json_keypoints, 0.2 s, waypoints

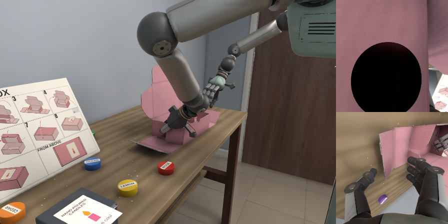R 547 -242 88, 9 58 -81, -11 82 57, 71, tips 0 -45 145, 23 43 147, 0 43 147, -23 43 147. L 550 134 35, 73 -5 -68, -5 99 -12, 0, tips 0 5 141, 23 -10 146, 0 -9 145, -23 -7 145. Base. Camera -56 865 423, 59 -75 -30, -78 -63 2
{"right": {"points": [535.5, -310.8, 185.6, 551.5, -278.8, 62.4, 541.8, -204.8, 113.7], "thumb": [0.0, -44.8, 145.1], "index": [23.0, 43.2, 147.0], "middle": [0.0, 43.4, 146.8], "ring": [-23.0, 42.8, 146.8]}, "left": {"points": [462.5, 139.2, 116.7, 549.4, 143.4, 33.5, 550.5, 123.6, 35.9], "thumb": [0.0, 5.2, 140.9], "index": [23.0, -10.4, 145.9], "middle": [0.0, -8.9, 145.2], "ring": [-23.0, -7.4, 144.7]}, "base": [0.0, 0.0, 0.000]}

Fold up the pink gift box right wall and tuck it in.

{"right": {"points": [538.4, -313.0, 163.5, 555.1, -275.5, 40.8, 543.7, -200.3, 100.1], "thumb": [0.0, -47.8, 145.1], "index": [23.0, 46.2, 147.0], "middle": [0.0, 46.4, 146.8], "ring": [-23.0, 45.7, 146.8]}, "left": {"points": [457.9, 138.2, 95.5, 548.8, 145.7, 16.9, 549.7, 125.8, 18.5], "thumb": [0.0, -15.1, 128.4], "index": [23.0, 4.0, 139.1], "middle": [0.0, 2.4, 139.7], "ring": [-23.0, 2.9, 139.7]}, "base": [-0.1, 0.1, 0.000]}
